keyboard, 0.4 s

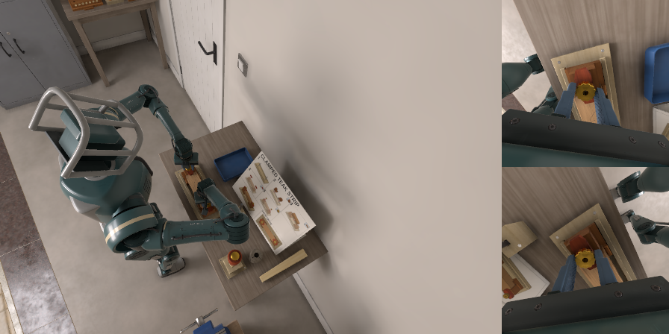R -76 1280 454, -1 100 0, -98 -1 -19, 31. L -187 1279 644, 1 100 1, 100 -1 4, 32. Base. Camera 2189, 9 88 46, 99 -10 0

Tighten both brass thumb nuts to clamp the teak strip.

R> e16 x31 L> s1 e17 x32
